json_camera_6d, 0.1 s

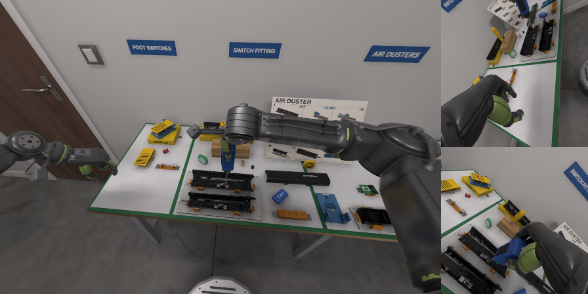R 20 18 548, 0 70 71, -9 -71 70, 36, tips 13 20 124, 20 70 126, 3 71 126, -13 69 121, -28 88 110. L -409 103 591, -1 71 70, -82 40 -41, 18, tips 15 -24 124, 15 -70 125, 6 -43 74, -10 -40 66, -22 -39 60. Base. Camera 636, 0 -71 -70
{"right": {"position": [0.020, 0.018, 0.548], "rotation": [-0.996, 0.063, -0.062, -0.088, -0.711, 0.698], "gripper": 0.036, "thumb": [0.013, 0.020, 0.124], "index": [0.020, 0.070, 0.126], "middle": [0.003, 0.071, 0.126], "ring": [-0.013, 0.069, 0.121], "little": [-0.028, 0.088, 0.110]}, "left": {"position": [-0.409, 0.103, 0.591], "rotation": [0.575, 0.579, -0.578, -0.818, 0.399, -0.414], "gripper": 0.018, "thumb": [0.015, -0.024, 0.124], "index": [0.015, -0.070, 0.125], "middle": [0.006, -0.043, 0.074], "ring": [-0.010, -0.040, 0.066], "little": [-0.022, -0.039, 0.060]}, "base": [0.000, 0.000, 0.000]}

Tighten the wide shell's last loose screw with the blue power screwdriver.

{"right": {"position": [0.008, 0.015, 0.549], "rotation": [-0.999, -0.029, 0.045, 0.052, -0.712, 0.700], "gripper": 0.021, "thumb": [0.016, 0.064, 0.106], "index": [0.020, 0.047, 0.118], "middle": [0.004, 0.059, 0.122], "ring": [-0.012, 0.059, 0.119], "little": [-0.028, 0.089, 0.110]}, "left": {"position": [-0.410, 0.103, 0.591], "rotation": [0.575, 0.578, -0.579, -0.818, 0.399, -0.414], "gripper": 0.018, "thumb": [0.015, -0.023, 0.124], "index": [0.015, -0.070, 0.125], "middle": [0.006, -0.043, 0.074], "ring": [-0.010, -0.040, 0.066], "little": [-0.022, -0.039, 0.060]}, "base": [0.000, 0.000, 0.000]}
